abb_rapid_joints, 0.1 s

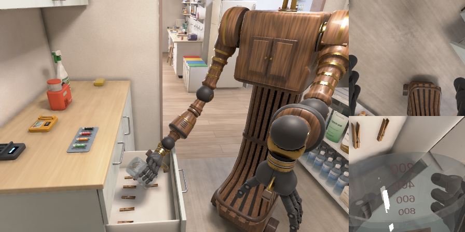R joints 12 10 43 -31 21 -17, 652 -322 173, 94 10 -32, 11 82 57, 74, tips 0 -50 144, 23 41 146, 0 41 146, -23 41 147. L joints 50 0 58 0 -108 90, 699 237 442, 0 0 -100, 0 -100 0, 126, tips 0 76 145, 23 -74 147, 0 -74 147, -23 -74 147. Torso joints 782. Camera 1178 305 922, -69 -56 -46, -64 77 2
T_ROB_R: MoveAbsJ [11.6,9.9,43.1,-31.2,20.7,-16.9], vmax, fine, tool0;
T_ROB_R: g_MoveTo 73.7;
T_ROB_R: Set_thumb [0.0,-50.3,143.9];
T_ROB_R: Set_index [23.0,40.9,146.2];
T_ROB_R: Set_middle [0.0,41.1,146.4];
T_ROB_R: Set_ring [-23.0,40.9,146.6];
T_ROB_L: MoveAbsJ [49.9,0.0,58.1,0.0,-108.1,90.0], vmax, fine, tool0;
T_ROB_L: g_MoveTo 126.1;
T_ROB_L: Set_thumb [0.0,75.8,144.9];
T_ROB_L: Set_index [23.0,-74.1,146.5];
T_ROB_L: Set_middle [0.0,-74.1,146.5];
T_ROB_L: Set_ring [-23.0,-74.1,146.5];
Set_torso [781.8];

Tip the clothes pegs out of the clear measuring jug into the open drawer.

T_ROB_R: MoveAbsJ [13.5,8.4,40.8,-23.2,18.4,-39.4], vmax, fine, tool0;
T_ROB_R: g_MoveTo 58.7;
T_ROB_R: Set_thumb [0.0,-33.1,144.1];
T_ROB_R: Set_index [23.0,28.0,144.7];
T_ROB_R: Set_middle [0.0,28.2,144.7];
T_ROB_R: Set_ring [-23.0,28.0,144.8];
